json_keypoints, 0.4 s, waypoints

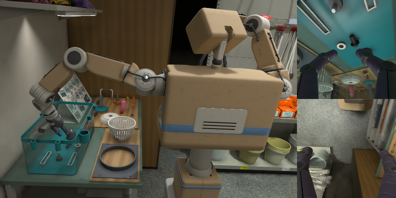R 389 -119 475, 0 0 -100, 0 100 0, 126, tips 0 -74 146, 0 74 147. L 154 674 108, 33 -20 -92, 48 88 -1, 35, tips 0 26 146, 0 -25 147. Base. Camera -807 329 711, 93 -7 -37, -5 -100 7
{"right": {"points": [389.7, -118.8, 594.5, 389.4, -192.1, 474.7, 389.4, -46.0, 474.4], "thumb": [0.0, -74.4, 146.1], "index": [0.0, 73.6, 146.7]}, "left": {"points": [113.5, 697.6, 218.2, 166.7, 697.9, 107.2, 140.4, 650.0, 107.9], "thumb": [0.0, 26.0, 145.7], "index": [0.0, -25.3, 147.0]}, "base": [0.0, 0.0, 0.000]}

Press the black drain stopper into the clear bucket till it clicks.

{"right": {"points": [389.8, -118.9, 594.4, 389.5, -192.2, 474.6, 389.5, -46.1, 474.3]}, "left": {"points": [121.3, 685.3, 161.3, 193.7, 698.5, 62.9, 184.4, 646.4, 63.2], "thumb": [0.0, 25.5, 146.0], "index": [0.0, -24.4, 146.9]}, "base": [-0.2, 0.1, 0.000]}
